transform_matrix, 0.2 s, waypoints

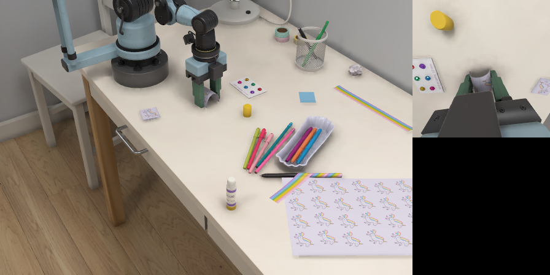R 224 79 12, 1 0 -100, 14 -99 0, 43. Camera 1207 -529 802, -67 41 -62, 54 84 -2
matrix: 0.990 0.142 0.006 0.224 0.142 -0.990 0.004 0.079 0.006 -0.004 -1.000 0.012; gripper: 0.043

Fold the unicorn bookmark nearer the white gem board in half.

matrix: 0.990 0.140 0.003 0.225 0.140 -0.990 -0.008 0.080 0.002 0.008 -1.000 0.013; gripper: 0.026
